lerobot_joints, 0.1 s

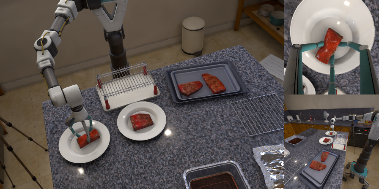R joints 79 30 -84 46 -100 77 -5, 735 -238 26, 13 -1 -99, -92 -38 -11, 50, tips 0 -33 199, 26 17 198, -25 18 199. Torso joints 451. Base. Camera 1656 3 1258, -68 6 -73, 16 98 -7
{"j1.pos": 79.4, "j2.pos": 29.8, "j3.pos": -84.0, "j4.pos": 46.5, "j5.pos": -99.9, "j6.pos": 77.0, "j7.pos": -5.4, "grip.pos": 29, "thumb_x.pos": 0.0, "thumb_y.pos": -32.9, "thumb_z.pos": 199.3, "index_x.pos": 25.6, "index_y.pos": 17.3, "index_z.pos": 198.3, "middle_x.pos": -24.8, "middle_y.pos": 17.6, "middle_z.pos": 198.8, "t1.pos": 450.7, "forward.pos": 0.0, "left.pos": 0.0, "turn_left.pos": 0.0}

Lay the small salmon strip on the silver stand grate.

{"j1.pos": 79.4, "j2.pos": 29.9, "j3.pos": -84.1, "j4.pos": 46.5, "j5.pos": -99.9, "j6.pos": 77.0, "j7.pos": -5.4, "grip.pos": 19, "thumb_x.pos": 0.0, "thumb_y.pos": -20.0, "thumb_z.pos": 197.2, "index_x.pos": 15.2, "index_y.pos": 8.6, "index_z.pos": 196.3, "middle_x.pos": -14.9, "middle_y.pos": 9.0, "middle_z.pos": 195.9, "t1.pos": 450.7, "forward.pos": 0.1, "left.pos": 0.0, "turn_left.pos": 0.0}
